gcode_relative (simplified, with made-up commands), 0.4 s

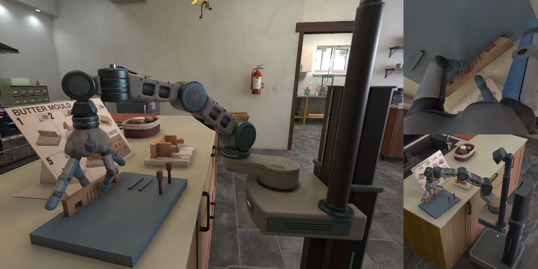R 616 241 58, 0 0 -100, 99 -16 0, 33, tips 0 -26 157, 124 0 138, 0 26 157, -124 0 138. Base. Camera 283 723 323, 8 -97 -24, -100 -8 0

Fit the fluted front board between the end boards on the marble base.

G91 G1 X0.0 Y0.0 Z0.0 A0.0 B0.0 C0.0 S20.1
M100 (thumb) 0.0 8.0 -0.1
M100 (middle) 0.0 -6.7 -0.1
